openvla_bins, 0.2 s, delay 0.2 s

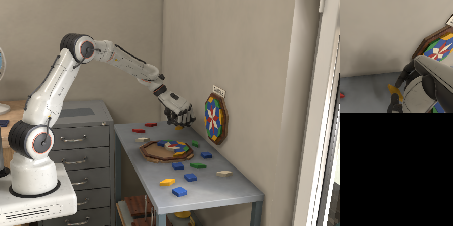R 50 65 1819, 5 88 47, 93 13 -35, 7, tips 24 45 154, 26 85 157, 9 61 95, -13 57 85, -30 57 77. Base. Camera 618, 3 -96 -28

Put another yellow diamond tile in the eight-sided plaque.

107 137 100 128 134 130 0 128 128 128 128 128 128 128 129 127 128 129 128 128 129 126 128 128 128
